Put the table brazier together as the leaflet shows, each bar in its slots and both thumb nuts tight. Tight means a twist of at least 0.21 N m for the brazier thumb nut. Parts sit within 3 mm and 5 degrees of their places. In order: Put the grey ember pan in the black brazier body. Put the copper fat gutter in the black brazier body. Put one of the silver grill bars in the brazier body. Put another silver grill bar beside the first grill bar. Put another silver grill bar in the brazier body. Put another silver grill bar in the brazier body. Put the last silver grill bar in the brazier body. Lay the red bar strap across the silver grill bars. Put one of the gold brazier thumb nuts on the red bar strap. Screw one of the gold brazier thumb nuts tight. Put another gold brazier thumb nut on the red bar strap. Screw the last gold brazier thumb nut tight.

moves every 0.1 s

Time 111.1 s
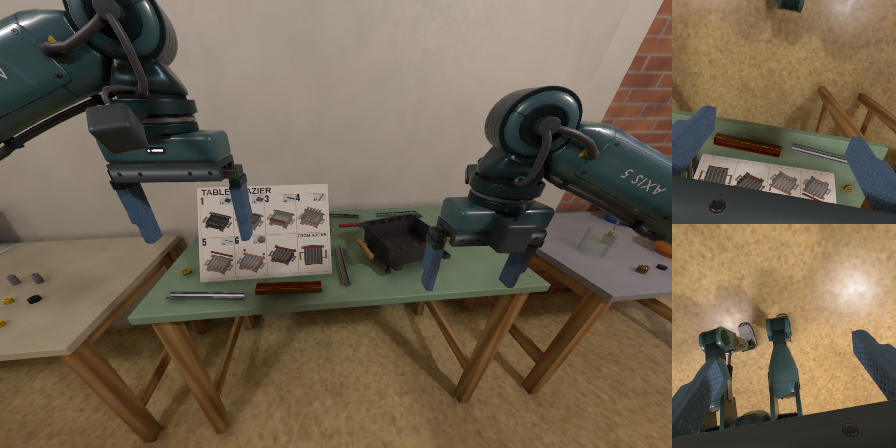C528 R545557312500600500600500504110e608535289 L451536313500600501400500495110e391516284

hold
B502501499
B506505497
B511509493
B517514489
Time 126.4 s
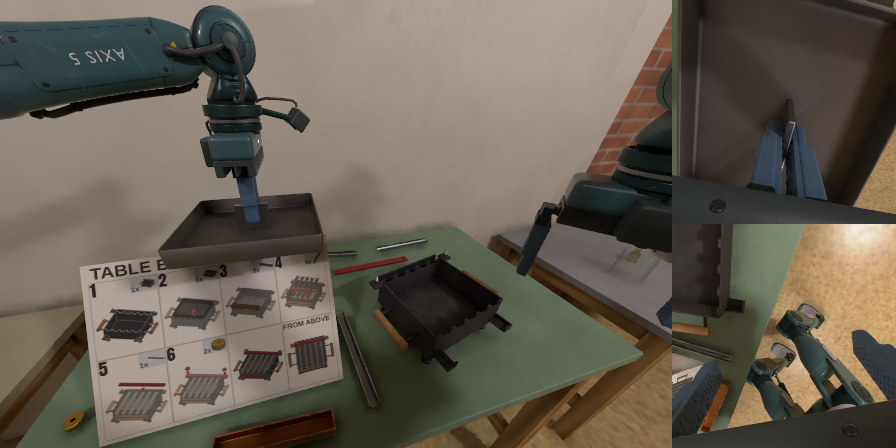C528 R570547298500600500575500434110e623526258 L463537329500600500519500402006e405499285

B501464529
B501463529
B501462530
B501461531
B501461532
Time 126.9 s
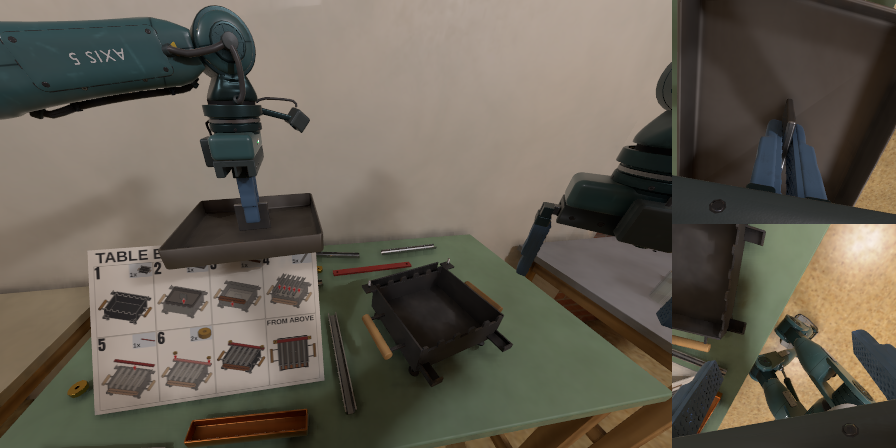C528 R570547298500600500575500434110e623526258 L463537329500600500519500402006e404499286

B501460532
B501460532
B501460532
B501460532
B502460532
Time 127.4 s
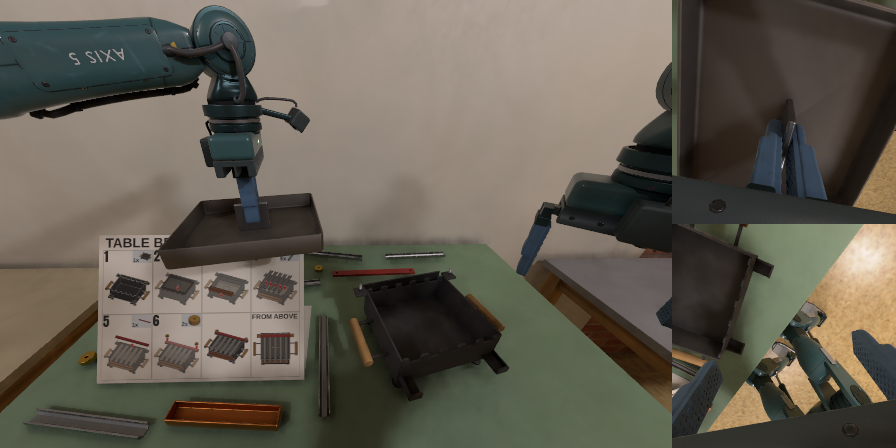C528 R570547298500600500575500434110e623526258 L463537329500600500519500402006e404499286

B502460532
B501460532
B501461531
B501462531
B501463530
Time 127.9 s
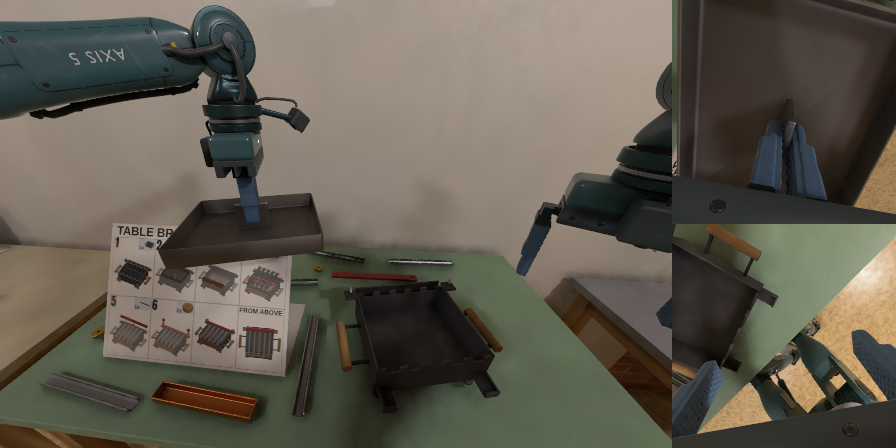C528 R570547298500600500575500434110e623526258 L463537329500600500519500402006e404499286

B501464529
B501465528
B501466527
B501467526
B500469525
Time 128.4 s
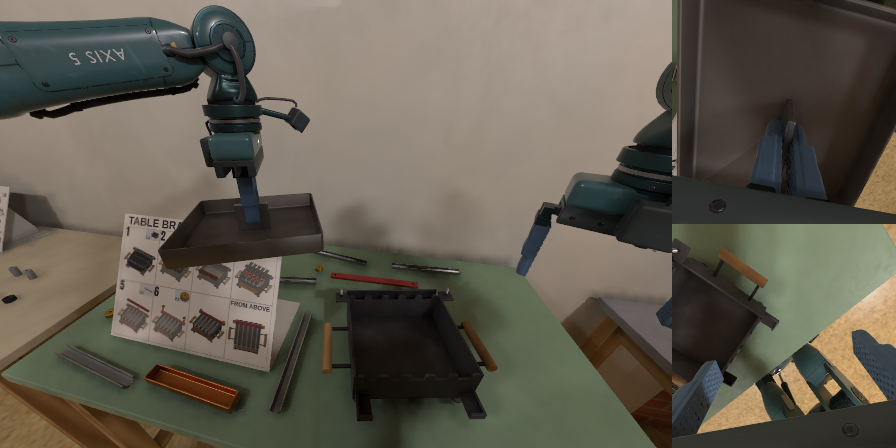C528 R570547298500600500575500434110e623526259 L463537329500600500519500402006e404499285

B500471523
B501473522
B501474520
B500476519
B500479517
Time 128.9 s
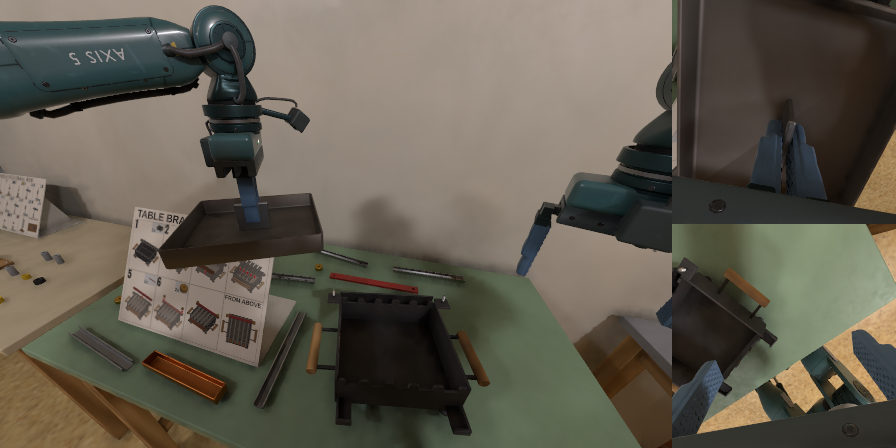C528 R570548298500600500575500434110e624526259 L463537329500600500519500402006e405499285

B500481515
B500483514
B500485512
B500488510
B500490508
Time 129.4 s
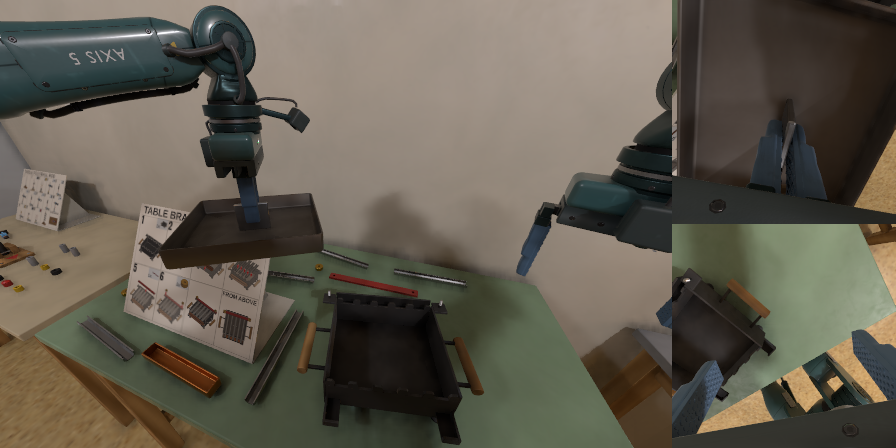C528 R570547298500600500575500434110e624526259 L463537329500600500519500402006e405499285

B500492506
B501494504
hold
hold
hold
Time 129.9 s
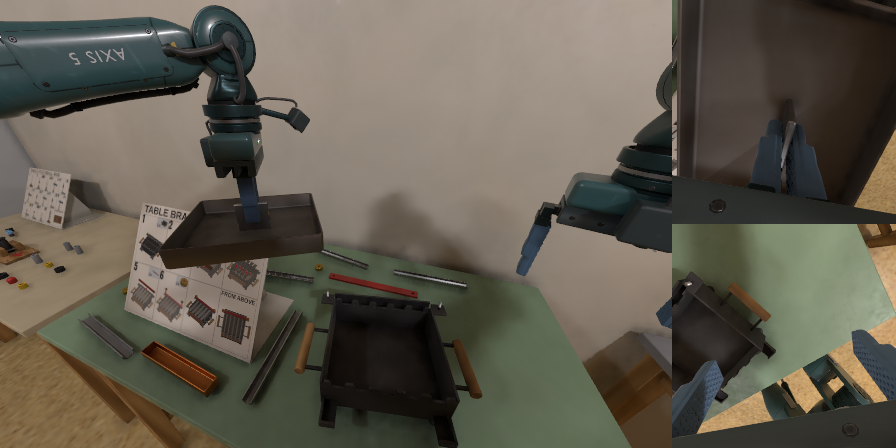C528 R570547298500600500575500434110e625526260 L463537329500600500519500402006e406499285

hold
hold
L503486499500501500500
L508477498500502500500
L524488496500503500500
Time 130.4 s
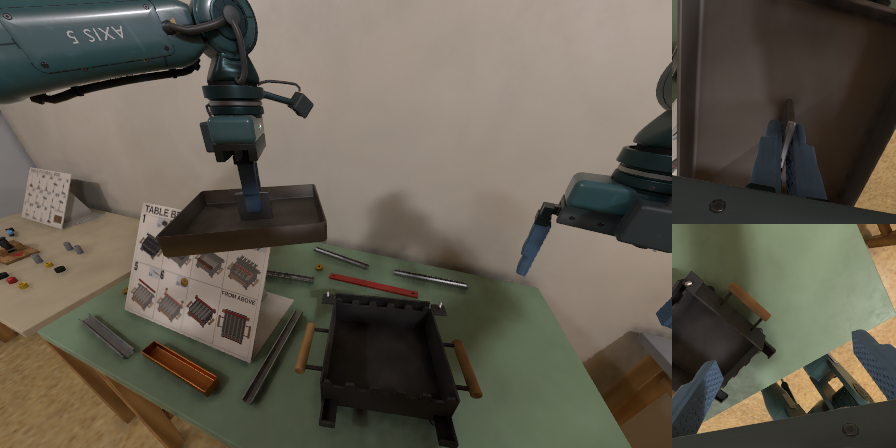C528 R570547298500600500575500434110e625526260 L466532329500600500518500402006e408498285

L538509493500505500500
L544525492500506500500
L542532492500507500500
L540534492500507500500e524507513
L540535492500507500500e526508513
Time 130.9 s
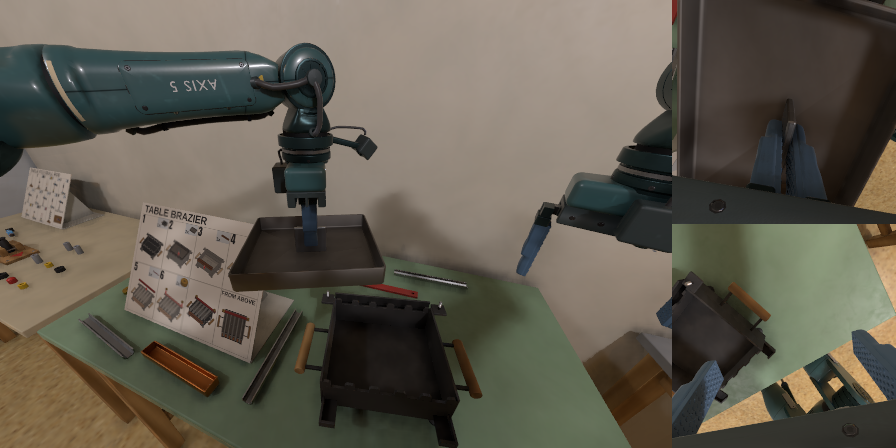C528 R570547298500600500575500434110e625526260 L488548325500600500506500400006e420500291

L540535492500507500500e528510513
L540535492500507500500e530512513
L540534492500507499500e532514512
L540535492500506499500e534515510
L538536493500506500500
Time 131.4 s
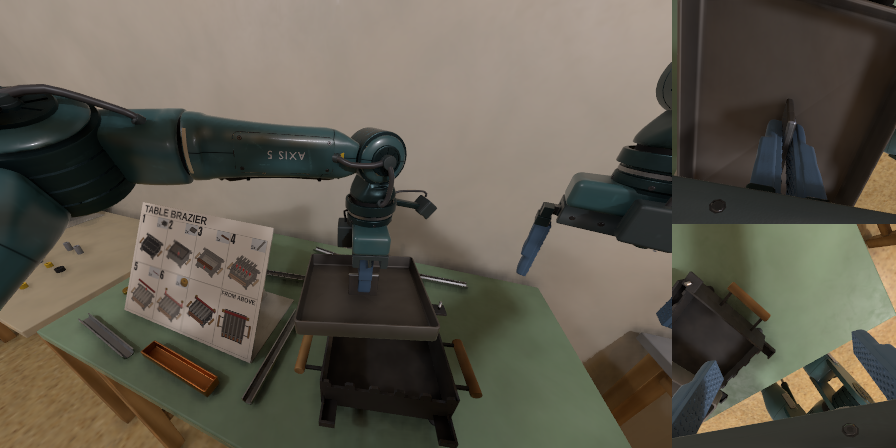C528 R570547298500600500575500434110e625526260 L510568321500600500493500400006e437507298

L535535493500505500500
L526531495500504500500
L515525497
L506514499500501499500
hold
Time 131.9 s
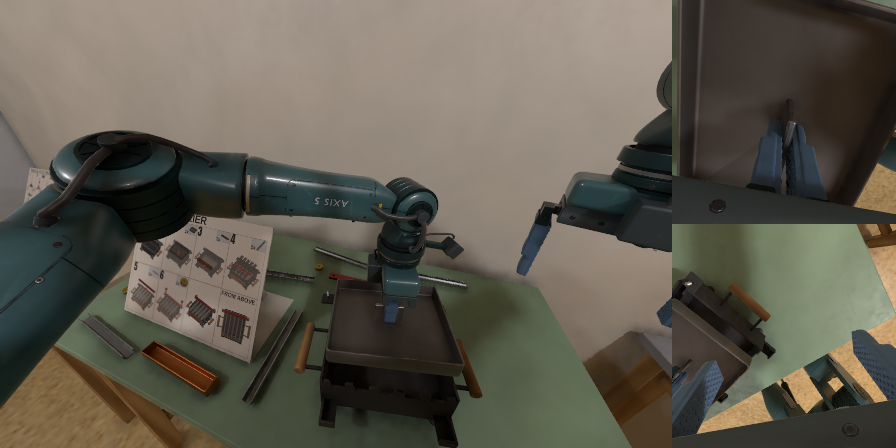C528 R570547298500600500575500434110e625526260 L520582319500600500488500401006e448515301

hold
hold
hold
hold
L499508498501501501500
L498519497
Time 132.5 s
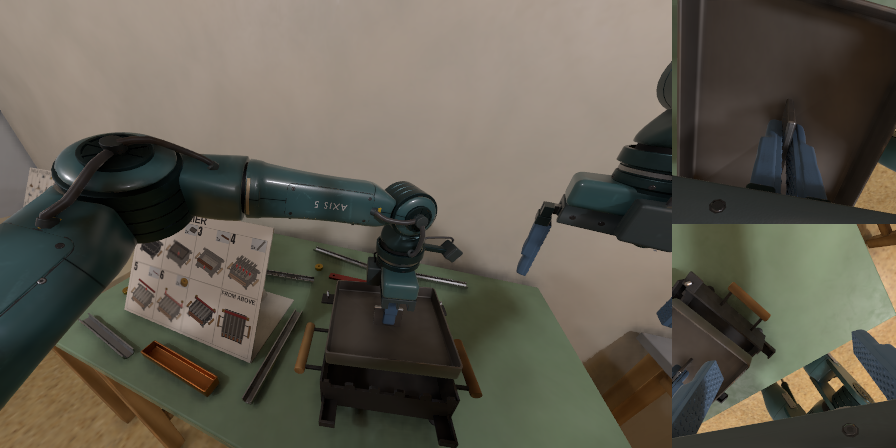C528 R570547298500600500575500434110e625526260 L519584319499600501487500401006e448515301

L499521497
L499517499
L500515499
L500515499501500500500
L500520500
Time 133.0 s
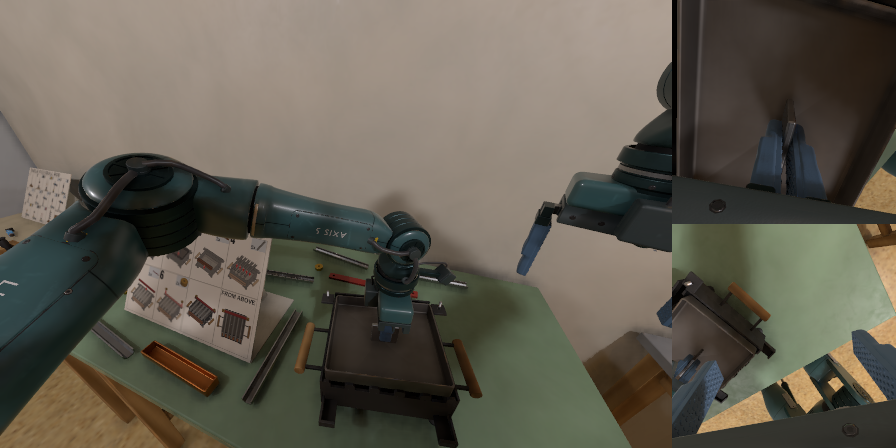C528 R570547298500600500575500434110e625526260 L519595318500600501487501401006e449520303

L500524500
L500526500
L500523499
L500517499
L500511500
